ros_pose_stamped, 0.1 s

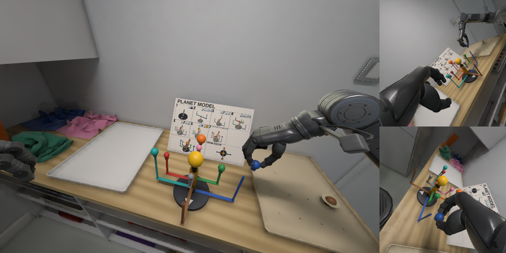R 330 -343 994, 0 -1 -100, 72 69 -1, 17, tips 15 30 124, 24 62 125, 7 63 126, -10 43 56, -22 41 50. L 375 168 1078, 16 -39 -91, -33 84 -42, 42, tips 15 -18 124, 24 -75 125, 6 -75 125, -10 -40 66, -22 -39 59. Base. Head -23 23. Camera 170 -36 1274, 77 -36 -53, -38 -92 7
right_pose: {position: {x: 0.3304, y: -0.3430, z: 0.9939}, orientation: {x: -0.393, y: -0.920, z: 0.003, w: 0.000}}
right_gripper: {position: 0.0168}
right_thumb: {thumb_x: 0.0153, thumb_y: 0.0302, thumb_z: 0.1243}
right_index: {index_x: 0.0241, index_y: 0.0616, index_z: 0.1249}
right_middle: {middle_x: 0.0067, middle_y: 0.0626, middle_z: 0.1257}
right_ring: {ring_x: -0.0100, ring_y: 0.0427, ring_z: 0.0555}
right_little: {little_x: -0.0218, little_y: 0.0415, little_z: 0.0505}
left_pose: {position: {x: 0.3747, y: 0.1684, z: 1.0783}, orientation: {x: -0.183, y: 0.959, z: -0.212, w: 0.042}}
left_gripper: {position: 0.0417}
left_thumb: {thumb_x: 0.0152, thumb_y: -0.0184, thumb_z: 0.1244}
left_index: {index_x: 0.0235, index_y: -0.0750, index_z: 0.1253}
left_middle: {middle_x: 0.0062, middle_y: -0.0754, middle_z: 0.1252}
left_ring: {ring_x: -0.0099, ring_y: -0.0403, ring_z: 0.0656}
left_little: {little_x: -0.0216, little_y: -0.0394, little_z: 0.0593}
base: {forward: 0.0000, left: 0.0000, turn_left: 0.000}
head: {pan: -0.398, tilt: 0.399}

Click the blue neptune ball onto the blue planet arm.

right_pose: {position: {x: 0.3356, y: -0.3242, z: 0.9851}, orientation: {x: -0.390, y: -0.921, z: 0.000, w: 0.000}}
right_gripper: {position: 0.0018}
right_thumb: {thumb_x: 0.0171, thumb_y: 0.0478, thumb_z: 0.1185}
right_index: {index_x: 0.0226, index_y: 0.0538, index_z: 0.1223}
right_middle: {middle_x: 0.0061, middle_y: 0.0526, middle_z: 0.1218}
right_ring: {ring_x: -0.0105, ring_y: 0.0425, ring_z: 0.0561}
right_little: {little_x: -0.0211, little_y: 0.0406, little_z: 0.0511}
left_pose: {position: {x: 0.3750, y: 0.1687, z: 1.0782}, orientation: {x: -0.183, y: 0.959, z: -0.212, w: 0.042}}
left_gripper: {position: 0.0423}
left_thumb: {thumb_x: 0.0154, thumb_y: -0.0185, thumb_z: 0.1244}
left_index: {index_x: 0.0235, index_y: -0.0758, index_z: 0.1258}
left_middle: {middle_x: 0.0062, middle_y: -0.0761, middle_z: 0.1252}
left_ring: {ring_x: -0.0099, ring_y: -0.0402, ring_z: 0.0653}
left_little: {little_x: -0.0213, little_y: -0.0394, little_z: 0.0587}
